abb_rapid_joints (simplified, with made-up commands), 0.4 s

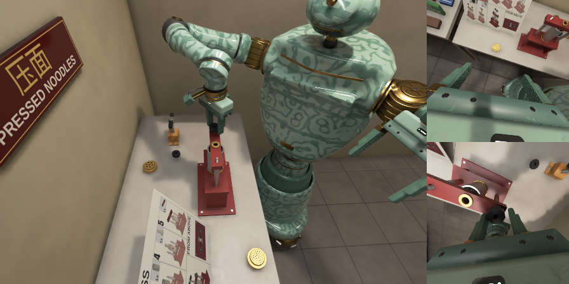R joints 122 47 -99 124 141 -107 -61, 400 -177 261, -1 0 -100, -15 -99 0, 44. L joints 87 69 -31 137 -119 121 -13, 388 248 378, 44 -30 -85, -62 -78 -5, 110. Torso joints 269. Base. Camera 806 177 734, -52 -47 -71, -67 74 0
T_ROB_R: MoveAbsJ [122.5,46.7,-98.6,124.1,141.3,-106.9,-61.2], v10, fine, tool0;
T_ROB_R: g_MoveTo 44.4;
T_ROB_L: MoveAbsJ [86.7,68.7,-31.1,136.5,-119.1,121.5,-13.4], v10, fine, tool0;
T_ROB_L: g_MoveTo 110.0;
Set_torso [269.1];
Set_base [0.0,0.0,0.0];

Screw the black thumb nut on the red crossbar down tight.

T_ROB_R: MoveAbsJ [121.9,46.2,-98.3,123.3,140.5,-106.9,-62.1], v20, fine, tool0;
Set_base [-0.2,0.0,0.0];
